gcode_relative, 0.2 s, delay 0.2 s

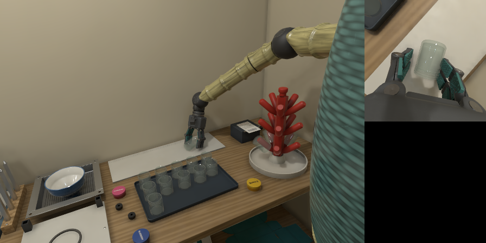R 881 -311 33, -4 34 -94, 99 11 0, 66. Camera 72 430 673, 70 -58 -42, -67 -74 -9

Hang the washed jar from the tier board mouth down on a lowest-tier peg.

G91 G1 X-0.8 Y4.1 Z0.6 A-6.2 B-0.6 C0.0 S65.8
